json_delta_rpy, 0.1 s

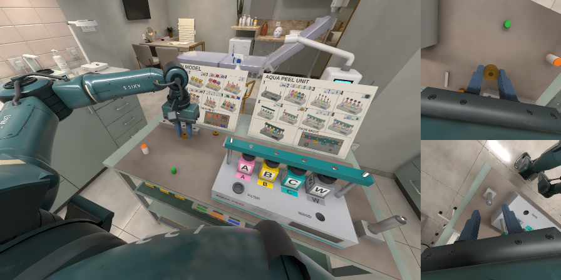R 349 -352 225, 0 0 -100, -76 65 0, 43. L 443 261 138, 0 0 -100, -9 100 0, 28. Base. Camera 107 30 479, 68 26 -68, 36 -93 0

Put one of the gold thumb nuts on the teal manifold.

{"left": {"position": {"x": -3.6, "y": -22.9, "z": 13.4}, "rotation": {"roll": 0.1, "pitch": -0.1, "yaw": 7.0}, "grip": 0.18}}
